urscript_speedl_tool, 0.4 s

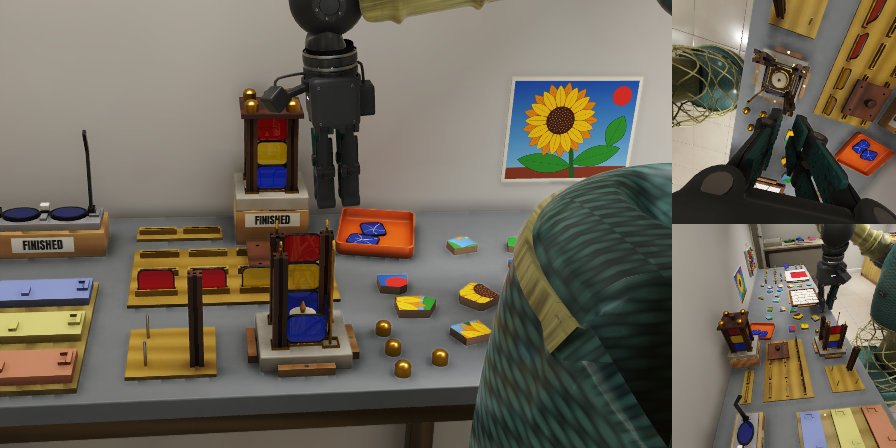R 15 419 1078, 8 100 1, -13 1 99, 17. Base. Camera 1426, 1 40 92, 100 -3 0

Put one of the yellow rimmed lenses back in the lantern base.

speedl(in_tool([-0.023, 0.196, 0.092, 0.00, 0.11, 0.02]), a=5)
rq_move(216)
set_base([0.000, 0.000, 0.000])
